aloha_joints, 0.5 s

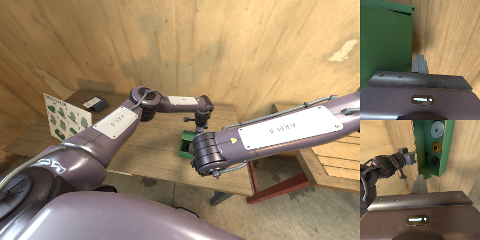R joints 111 4 -114 125 -68 -39 110, 421 48 236, 66 22 -72, -72 -9 -69, 0. L joints 82 7 -113 53 -60 -2 57, 621 72 59, 19 2 -98, 97 12 20, 0. Torso joints 780. Base. Head 20 48. Camera 131 27 709, 63 23 -75, 34 -94 0
[1.438, 0.115, -1.977, 0.924, -1.040, -0.029, 1.000, 0.00, 1.942, 0.063, -1.991, 2.178, -1.190, -0.673, 1.927, 0.00, 0.780, 0.000, 0.000, 0.000, 0.348, 0.837]

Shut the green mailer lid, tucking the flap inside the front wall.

[1.434, 0.123, -1.979, 0.932, -1.032, -0.038, 1.000, 0.00, 1.893, 0.044, -2.035, 2.125, -1.152, -0.722, 1.884, 0.00, 0.779, 0.000, 0.000, 0.000, 0.347, 0.838]
